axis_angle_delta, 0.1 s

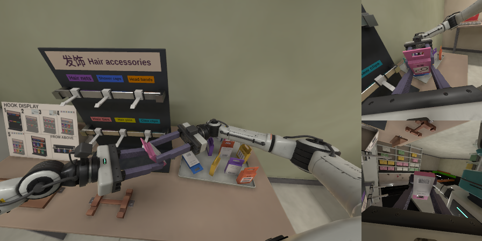R 415 -26 255, -23 97 8, -97 -23 0, 57. L 415 -21 219, 20 -90 -39, -98 -21 -1, 57. Base. Head -18 38. Camera 152 -27 578, 75 -24 -62, -31 -95 0

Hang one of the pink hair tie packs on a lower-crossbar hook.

right position: 0.0 0.0 0.0; rotation: -0.16 -0.46 -0.88 0.1; gripper: 7.3
left position: 0.0 0.0 0.0; rotation: 0.08 -0.62 -0.78 0.1; gripper: 5.3
base: 0.0 0.0 0.0
